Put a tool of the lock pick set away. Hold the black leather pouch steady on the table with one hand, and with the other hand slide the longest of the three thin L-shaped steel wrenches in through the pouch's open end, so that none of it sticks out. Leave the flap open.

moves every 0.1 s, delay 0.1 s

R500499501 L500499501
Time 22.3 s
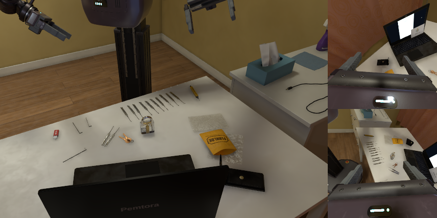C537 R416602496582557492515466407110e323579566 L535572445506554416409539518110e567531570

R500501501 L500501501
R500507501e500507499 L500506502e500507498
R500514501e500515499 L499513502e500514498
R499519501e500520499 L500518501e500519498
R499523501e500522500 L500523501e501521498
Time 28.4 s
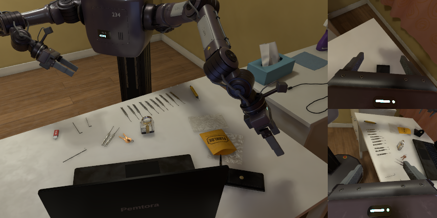C537 R416637496582557492515466407110e323614566 L589642403558577474476486404098e538571496

L533475525497497499500e524492521
L531479527497497500500e524493524
L529483530498497500500e524495525
L526488530498498500500e524498526
L521494529498499501500e524501527
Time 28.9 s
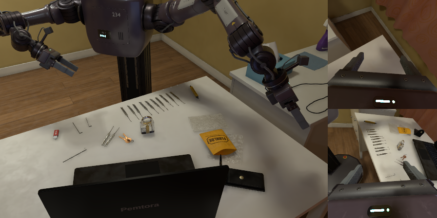C537 R416637496582557492515466407110e323614566 L607631417560575473481481404098e553568511

L516498527498500502500e524506526
L510502524499501503500e523510525
L504507521499502503500e521513523
L498509516499503503500e519516521
L492510511498504503500e518520518
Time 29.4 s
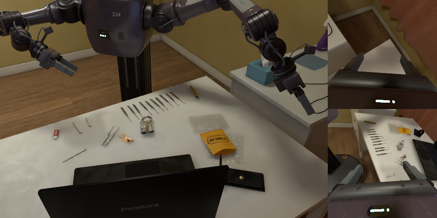C537 R416637496582557492515466407110e323614566 L613632430556577470480477405098e566574525

L486510506498506503500e516523515
L482509502498507503500e513523512
L478506498498507502500e510523508
L475504495498508501500e507521505
L473502493497509501500e506522503
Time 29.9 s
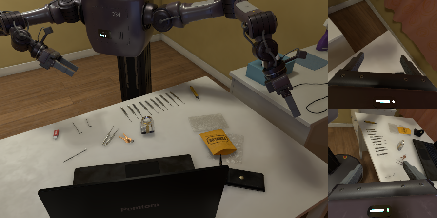C537 R416637496582557492515466407110e323614566 L604637431548578460470472409098e573586532

L473499492497508501500e504521501
L473497491497508501500e503521498
L474495491496508500500e503520497
L476493491496507499500
L479493492497506499500
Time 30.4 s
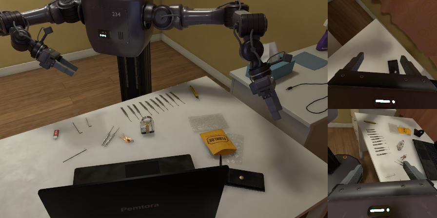C537 R416637496582557492515466407110e323614566 L589636425540576448456467417098e575596532

L482494494498505500500e498513494
L485494496498504500500e499511495
L490495498498503500500e500508497
L495496500
hold
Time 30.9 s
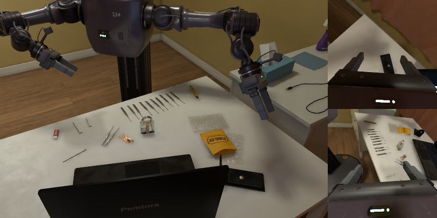C537 R416637495582557492515466407110e323614566 L582634421536574443450464421098e575599530

L499499502
hold
hold
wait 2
L500499503
L499498504
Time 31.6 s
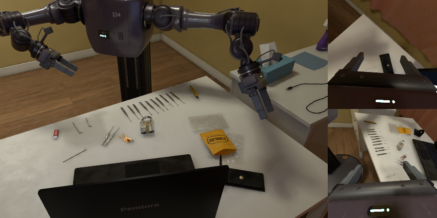C537 R416637496582557492515466407110e323614566 L581634421536573443450464422098e575600530

L499498504
hold
hold
hold
L501500502
L505501499499499500500
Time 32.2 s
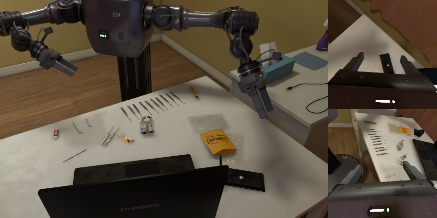C537 R416637496582557492515466407110e323614566 L581633422536573443449464422098e575598531

L510502495498497501500
L515506491497494501500e497520490
Re499498499 L519511487497492502500e495522486
L520517485498491502500
L518520482499490502500
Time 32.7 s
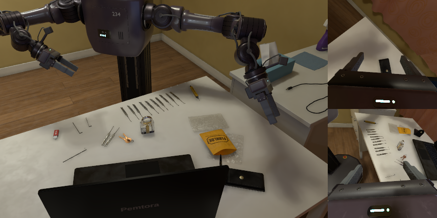C537 R416637496582557492515466407110e323614566 L589638416540572444458460419098e573608525

L513528481502489502500
L506532481504490501500
L495534481507491501500
L485533483510492500500
L475529484511495499500
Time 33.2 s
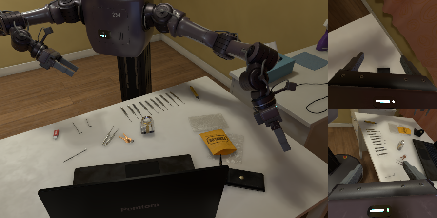C537 R416637495582557492515466407110e323614567 L592655405546578458476466409098e559620506

L469523487512497498500
L466516490513498497500
L464509493513499497500
L466503496511500497500
L472499498509501497500
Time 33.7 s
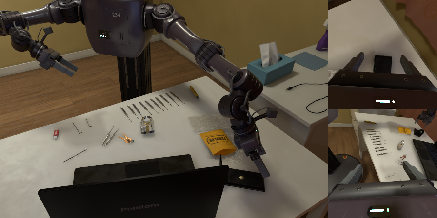C537 R416637495582557492515466407110e323614567 L575665398551583480479490403098e540618490

L479497500507501497500
L486497501505501498500
L493498501
hold
L499499502500500500500
